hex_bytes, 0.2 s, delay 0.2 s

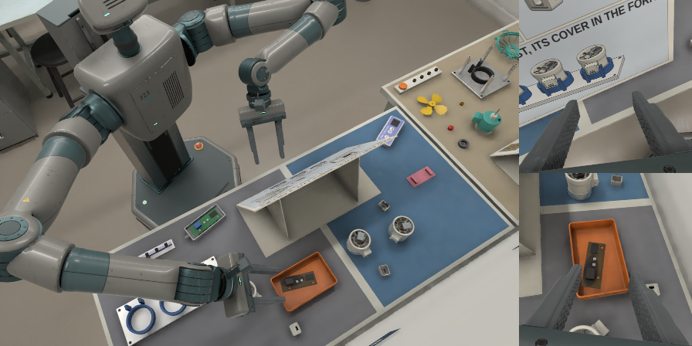R 3 900 181, 62 77 14, 21 0 -98, 60. L -8 923 568, 13 85 -51, -97 1 -23, 68. Base. Camera 1029, -4 87 48, 100 4 0

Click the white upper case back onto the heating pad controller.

8008008008008008008857535DB7987528018EF785800800800
